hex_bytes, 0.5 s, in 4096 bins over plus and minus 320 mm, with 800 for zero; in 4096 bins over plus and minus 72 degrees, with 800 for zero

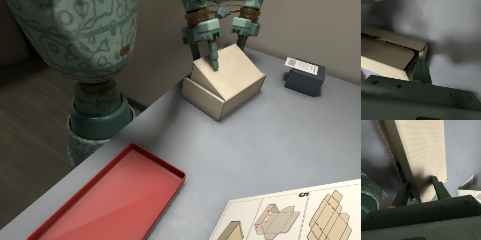R 115 328 593, 33 88 -34, 61 -48 -63, 55. L 245 352 725, -7 95 -30, 72 26 64, 0. Base. Camera 1263, 7 69 72, 99 -10 0

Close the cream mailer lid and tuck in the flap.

8087967F99E880C8024EC75C8E66906A27879D1FFC800800800
